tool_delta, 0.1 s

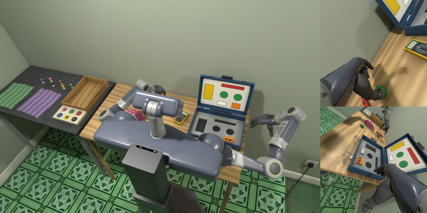R 488 1096 751, 0 100 0, -79 0 61, 96, tips 15 -12 123, 21 106 124, 4 106 125, -13 107 122, -28 104 102. L -116 1141 1120, -2 100 7, -76 3 -64, 48, tips 15 -3 124, 15 -90 125, 6 -44 74, -10 -40 66, -21 -39 60. Base. Camera 1250, -7 74 67, 99 10 0

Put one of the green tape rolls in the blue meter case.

R500500500t500500500 L461506513498504487501t500500500i500500500m500500500r500500499l500500500 B500500500
